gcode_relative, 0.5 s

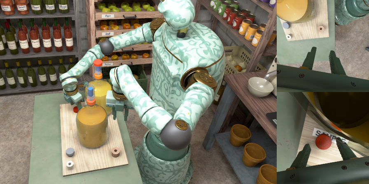R 540 -161 44, -11 -7 -99, -51 86 0, 66. L 376 203 308, -1 0 -100, -94 34 1, 34. Base. Camera 557 887 1068, -26 -71 -66, -96 27 8

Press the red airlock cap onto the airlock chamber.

T1 G91 G1 X-0.4 Y0.1 Z-14.2
